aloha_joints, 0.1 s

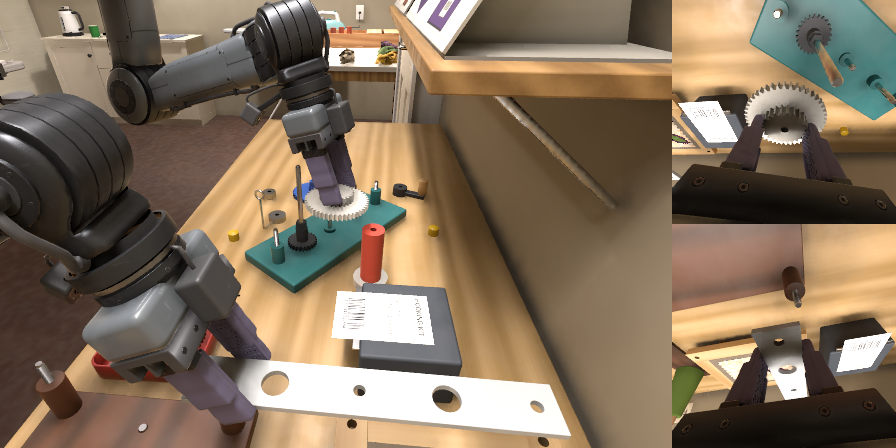R joints -34 3 -2 134 -1 -76 5, 326 -239 134, 42 0 -91, 0 100 0, 42. L joints -8 -3 -18 120 -45 -98 45, 380 58 163, 30 -9 -95, 28 96 0, 46. Torso joints 786. Base. Camera 422 -420 409, -8 84 -54, 100 9 0
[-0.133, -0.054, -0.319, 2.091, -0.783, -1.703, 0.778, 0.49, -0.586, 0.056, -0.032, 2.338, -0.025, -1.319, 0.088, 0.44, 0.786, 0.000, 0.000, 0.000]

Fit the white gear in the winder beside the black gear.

[-0.219, -0.056, -0.144, 2.137, -0.823, -1.624, 0.674, 0.39, -0.589, 0.060, -0.034, 2.340, -0.022, -1.312, 0.090, 0.34, 0.786, 0.000, 0.000, 0.000]
